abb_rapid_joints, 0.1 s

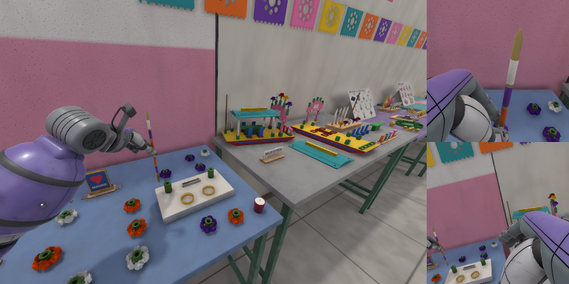R joints 127 119 -51 110 -34 72 -160, 311 -366 409, 17 76 -63, 98 -5 21, 96, tips 15 -12 123, 21 106 124, 4 106 125, -13 107 122. L joints 90 34 -31 106 35 -85 81, 657 140 213, 35 -53 -77, -86 -50 -5, 0, tips 15 -38 125, 16 -56 126, 6 -44 67, -10 -41 60. Torso joints 296. Base. Head -6 26. Camera 212 -10 449, 90 -9 -43, -10 -99 0
T_ROB_R: MoveAbsJ [126.6,118.9,-51.3,110.4,-33.8,71.8,-159.7], vmax, fine, tool0;
T_ROB_R: g_MoveTo 96.0;
T_ROB_R: Set_thumb [15.0,-12.1,123.1];
T_ROB_R: Set_index [21.1,105.7,124.2];
T_ROB_R: Set_middle [4.0,106.3,125.3];
T_ROB_R: Set_ring [-12.5,106.7,121.6];
T_ROB_L: MoveAbsJ [90.0,33.8,-31.3,106.3,35.1,-84.6,81.1], vmax, fine, tool0;
T_ROB_L: g_MoveTo 0.0;
T_ROB_L: Set_thumb [15.0,-37.7,124.6];
T_ROB_L: Set_index [16.0,-56.2,125.8];
T_ROB_L: Set_middle [6.3,-43.9,66.9];
T_ROB_L: Set_ring [-9.8,-41.3,59.7];
Set_torso [295.6];
Set_base [0.0,0.0,0.0];
Set_head [-6.0,25.7];

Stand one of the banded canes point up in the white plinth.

T_ROB_R: Set_thumb [14.9,-12.0,123.1];
T_ROB_L: MoveAbsJ [90.7,30.7,-32.9,104.3,32.9,-83.5,81.6], vmax, fine, tool0;
T_ROB_L: Set_thumb [15.1,-44.0,122.9];
T_ROB_L: Set_index [17.0,-49.4,123.7];
T_ROB_L: Set_middle [6.2,-43.7,67.5];
T_ROB_L: Set_ring [-9.8,-41.3,59.6];
Set_head [-5.9,25.8];
